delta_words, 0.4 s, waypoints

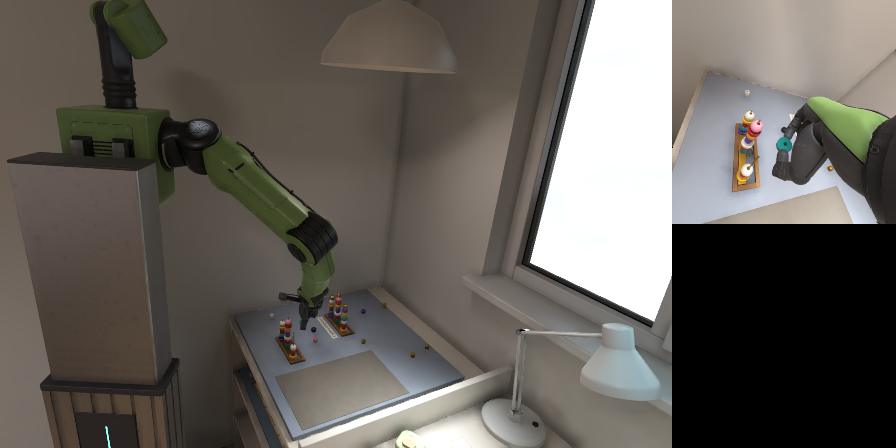R -52 733 1101, -8 99 6, 5 -6 100, 9, tips 17 29 106, 18 62 108, 7 44 67, -10 42 59. Base. Camera 1624, 2 33 94, 100 -7 0

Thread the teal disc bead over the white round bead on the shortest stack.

R left 18 up 9 near 23 tipnear 2 ccw 3 tipleft 3 close 3t500502499i500497499m500500500r500500500 B500500500
